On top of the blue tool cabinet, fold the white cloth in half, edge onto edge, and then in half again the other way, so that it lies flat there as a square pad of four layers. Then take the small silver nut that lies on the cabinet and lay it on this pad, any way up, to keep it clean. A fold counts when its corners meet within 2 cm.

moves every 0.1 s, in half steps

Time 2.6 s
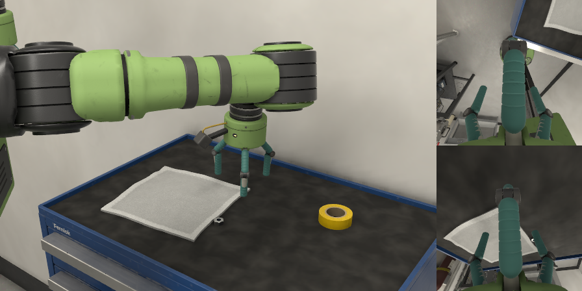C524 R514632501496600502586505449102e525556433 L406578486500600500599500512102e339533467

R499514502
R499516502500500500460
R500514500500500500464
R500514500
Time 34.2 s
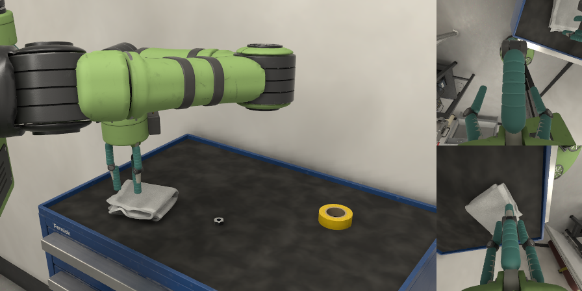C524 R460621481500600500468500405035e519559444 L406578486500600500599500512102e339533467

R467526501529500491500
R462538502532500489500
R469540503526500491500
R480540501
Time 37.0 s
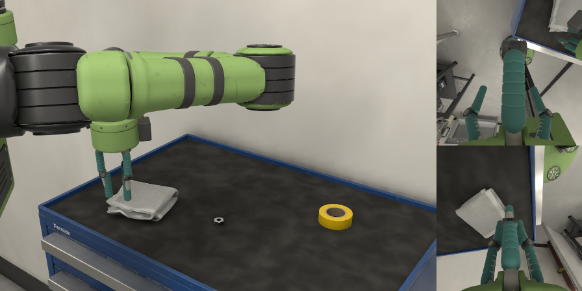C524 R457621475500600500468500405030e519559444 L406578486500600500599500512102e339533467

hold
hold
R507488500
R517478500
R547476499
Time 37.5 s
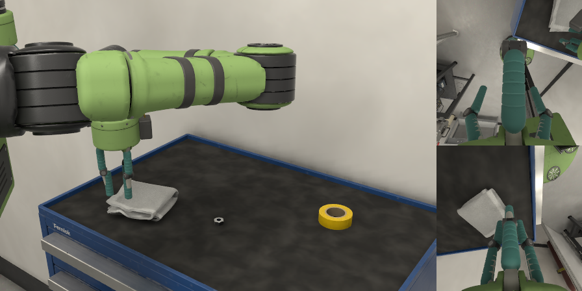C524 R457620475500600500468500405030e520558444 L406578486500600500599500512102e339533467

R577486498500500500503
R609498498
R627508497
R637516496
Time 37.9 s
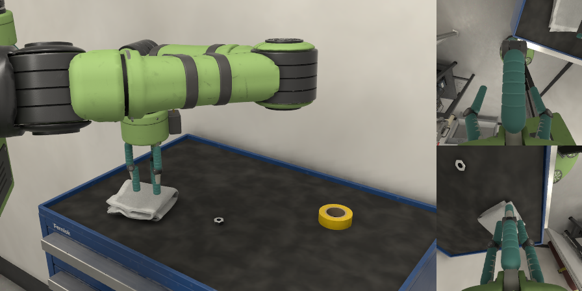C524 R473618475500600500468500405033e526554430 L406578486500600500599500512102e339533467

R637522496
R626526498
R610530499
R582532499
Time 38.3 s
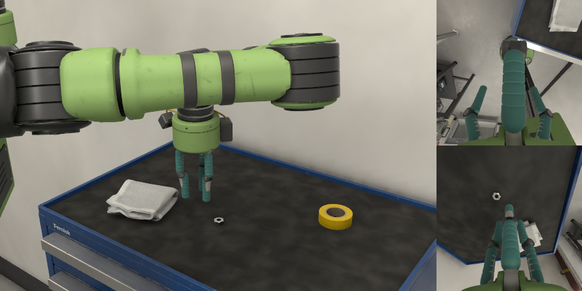C524 R494622475499600500468499405033e529549416 L406578486500600500599500512102e339533467

R554532499
R527522500
hold
hold
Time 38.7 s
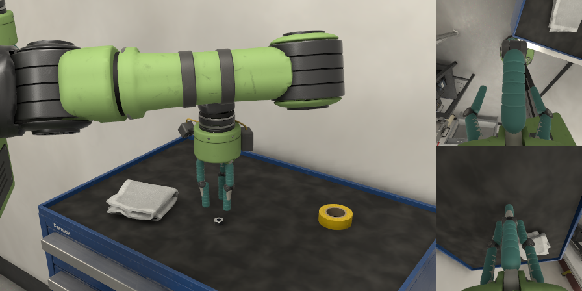C524 R501627475500600499468499405033e529548414 L406578486500600500599500512102e339533467

hold
R499510502
R500522503
R500536503
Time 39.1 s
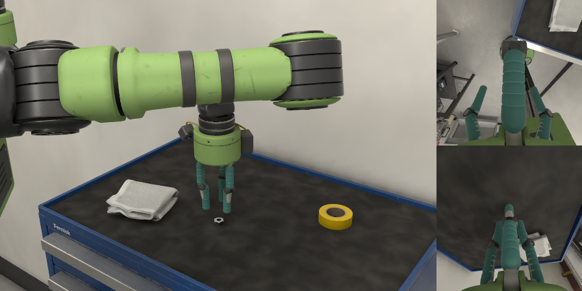C524 R501629475500600500468500405033e529549415 L406578486500600500599500512102e339533467

R500544503
R500544503
R502536501
R500522500
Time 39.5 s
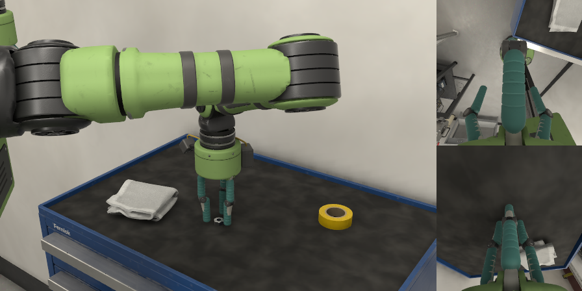C524 R502636475500600499468499405033e529550417 L406578486500600500599500512102e339533467

hold
hold
hold
R500500500500500500467
hold
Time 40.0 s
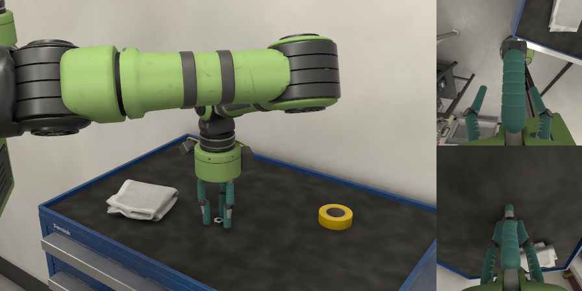C524 R502636475500600500468500405032e529550418 L406578486500600500599500512102e339533467

hold
hold
hold
R499488502
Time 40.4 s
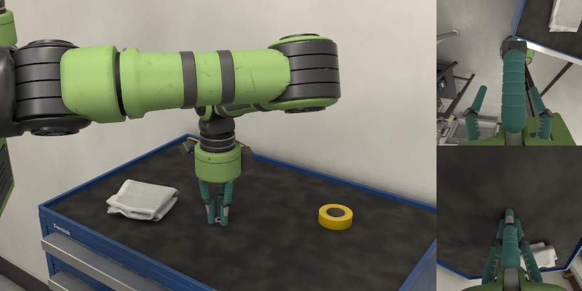C524 R502636475500600500468500405015e529550418 L406578486500600500599500512102e339533467

R499474502
R489452505
R476440510
R448438522
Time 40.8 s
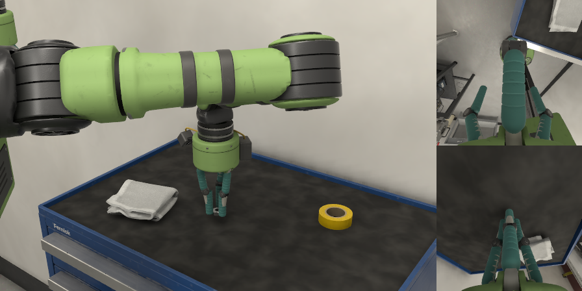C524 R500630476500600500468500405015e529549417 L406578486500600500599500512102e339533467

R423448534
R401462543
R392476549
R387484553e467528602
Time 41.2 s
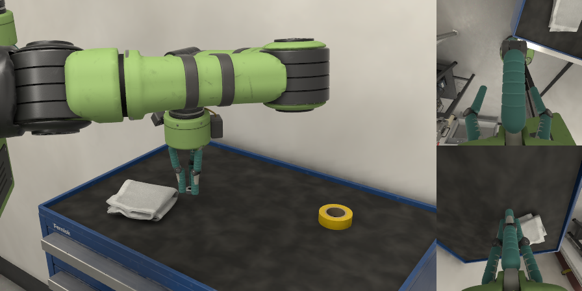C524 R486622482500600500468500405015e527554427 L406578486500600500599500512102e339533467

R387492550e460526602
R397498545
R410506537
R437516527
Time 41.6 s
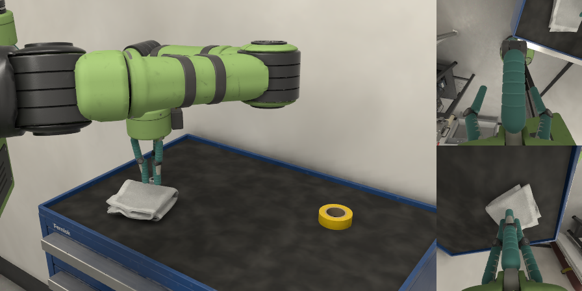C524 R468622490500600499468499405015e520558444 L406578486500600500599500512102e339533467

R462522515
R484520506502500501500
hold
hold
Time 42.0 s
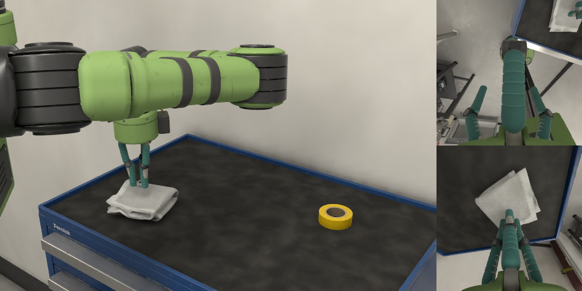C524 R463625492500600500468500405015e517560448 L406578486500600500599500512102e339533467

hold
hold
R500514500
R501526498
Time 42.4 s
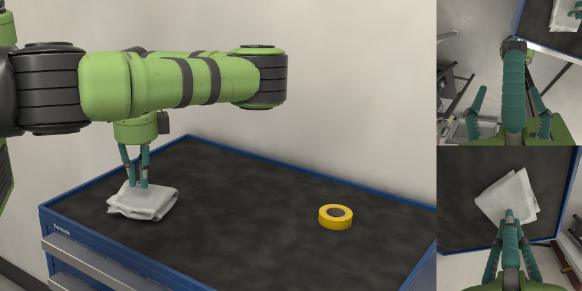C524 R463625492500600500468500405015e517560448 L405578486500600500599500512102e339533467

R501536498
R501536498
R500526500
hold
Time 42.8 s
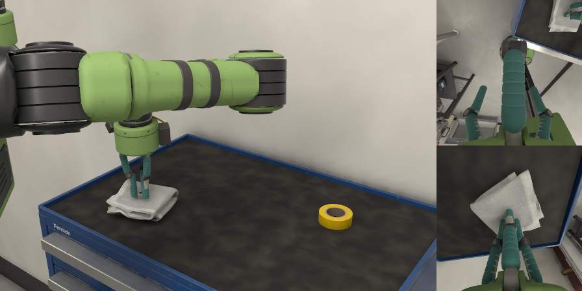C524 R463631492500600500468500405015e516562448 L406578486500600500599500512102e339533467

hold
hold
R500498500500500500517
R500496500
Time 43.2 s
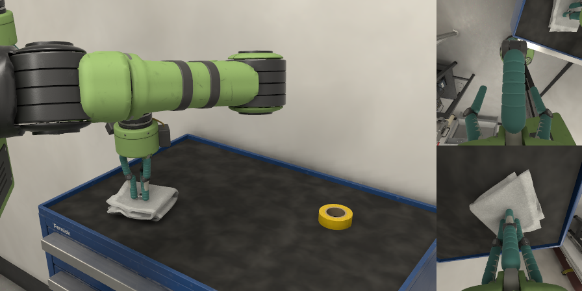C524 R463631492500600500468500405020e516562448 L406578486500600500599500512102e339533467

R500490500
R500484500500500500506
R500474500
R500462497500500500507
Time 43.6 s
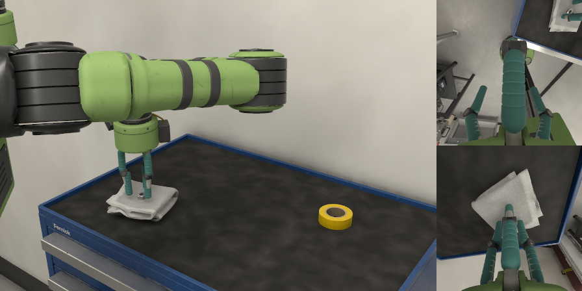C524 R463628492500600500468500405037e517562448 L406578486500600500599500512102e339533467

R496442495
R492426490500500500513
R489418485
R485420482498500499509
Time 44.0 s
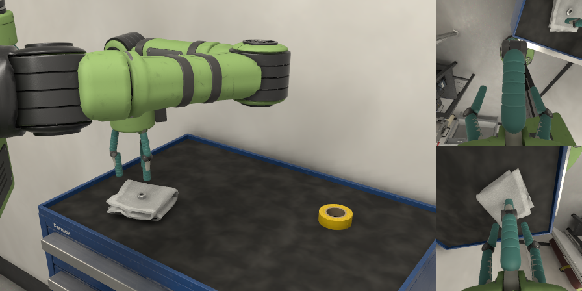C524 R462616490500600500468500405057e517558447 L406578486500600500599500512102e339533467

R487436484
R489454488
R494474491
hold
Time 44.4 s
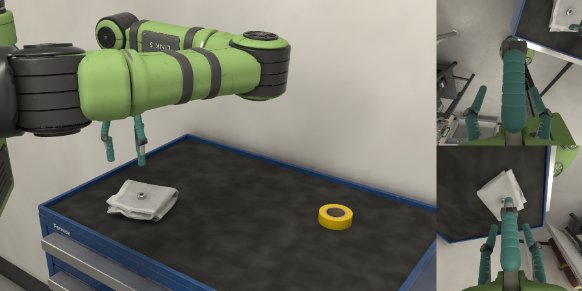C524 R460609488500600500468500405060e517556448 L406578486500600500599500512102e339533467

hold
hold
hold
hold
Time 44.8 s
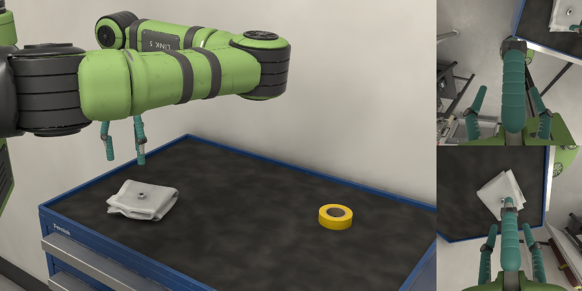C524 R460608488500600500468500405060e517556448 L406578486500600500599500512102e339533467

hold
hold
hold
hold
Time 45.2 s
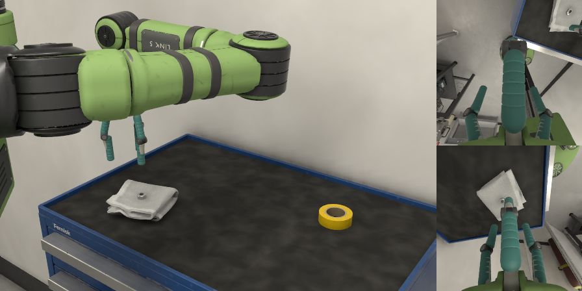C524 R460608488500600500468500405060e517556448 L406578486500600500599500512102e339533467

done
